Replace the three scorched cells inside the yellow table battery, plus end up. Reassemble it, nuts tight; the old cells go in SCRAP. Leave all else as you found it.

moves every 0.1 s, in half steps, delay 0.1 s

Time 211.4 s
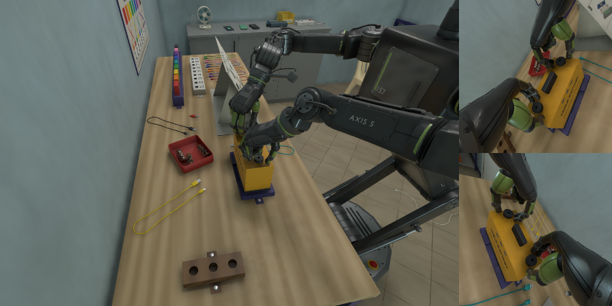C542 R511608397500600500430500429035t515522624i524572626m506571625r490542563l479539557e550568489 L519608364500600500591500458034t515477624i524428625m506428625r490458560l479461555e585546293

Rl500500502 Lr500501504l500500503
R504496500493500495500 L502496498508488497500r500500502
R508494499487498487500r500499501 L500496496516468495500r500500502l500500501
R508496501485496485500 L499496494522450494500
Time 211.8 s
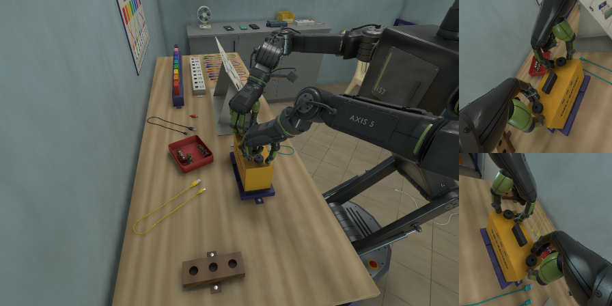C542 R512607397503600497430500429034t515522625i524571625m506571625r490542564l479539559e551569490 L519608364502600504593500464034t515478624i523428625m506428625r490459565l478461559e586547292

R502498502482496484500r500499501 L502496496524436496500
R498498504482496484500r500499501 L504498498524426498500e493504507
R498498504485494485500 L504500500522420502500
R500500504489494487500 L506498499516414505500
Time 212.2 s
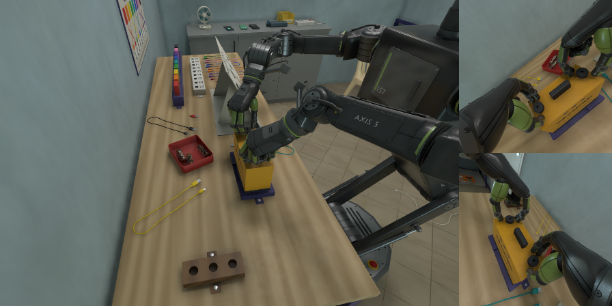C542 R513607397515598486432500426034t515522625i524571625m506571625r490540566l479539560e553572493 L519608364498598521599500513034t515478624i523428625m506428625r490459566l478461559e585548293

R500500504491494489500 L506498501512412505500e462502542
R500498502493494495500 L504498504509414505500
R500498502498494498500 L504500504504414502500e448498571
R502498502 L504500504500418500500
